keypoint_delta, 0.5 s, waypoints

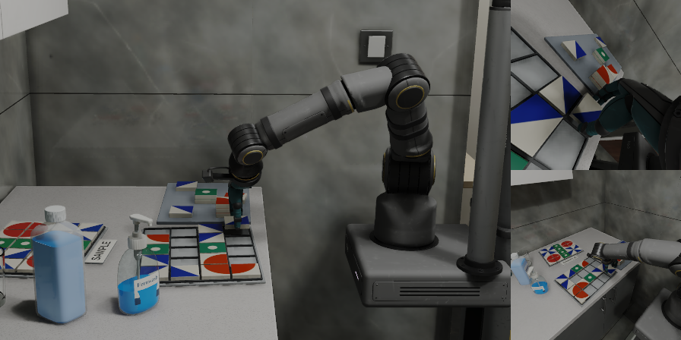R -34 544 1530, 0 100 0, -10 0 100, 46, tips 13 9 105, 18 68 105, 3 68 105. Base. Camera 1490, 0 27 96, 100 -1 0

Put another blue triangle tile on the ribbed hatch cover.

R501515500499500515502500485t501511499i500493499m500496499 B500500500
